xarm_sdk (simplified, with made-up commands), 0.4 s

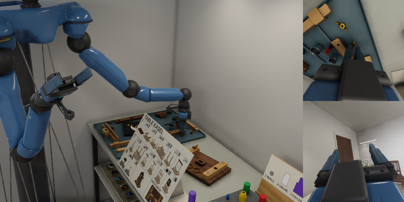R 528 -278 641, 80 -11 59, -14 -99 0, 94. L 473 624 51, 0 0 -100, 35 -94 0, 14. Base. Camera 1155 -900 943, -47 79 -40, 85 52 3
right.set_servo_cartesian([527.7, -278.3, 640.6, 0.2, -53.9, 171.6])
right.set_gripper_position(850)
left.set_servo_cartesian([473.1, 623.9, 50.6, 179.9, 0.3, 20.3])
left.set_gripper_position(131)
base.move(0.0, 0.0, 0.0)

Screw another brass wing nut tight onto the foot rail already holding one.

right.set_servo_cartesian([527.6, -278.3, 640.6, 0.2, -53.9, 171.6])
left.set_servo_cartesian([473.0, 625.2, 36.7, 180.1, -0.1, 20.8])
base.move(-0.1, 0.0, 0.0)
